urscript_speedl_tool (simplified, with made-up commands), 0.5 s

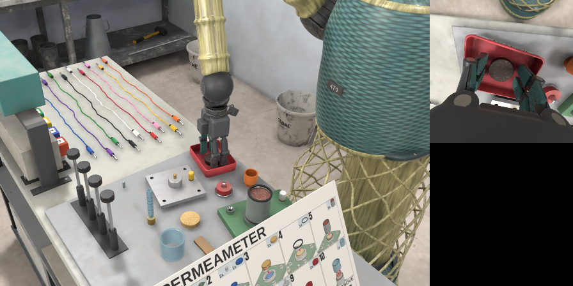R 26 795 1030, -1 100 0, 43 0 -90, 62. Base. Camera 840, 2 59 81, 100 -4 0

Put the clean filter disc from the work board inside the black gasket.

speedl(in_tool([-0.023, 0.026, -0.129, 0.00, 0.00, -0.34]), a=5)
rq_move(85)
set_base([0.000, 0.000, 0.000])
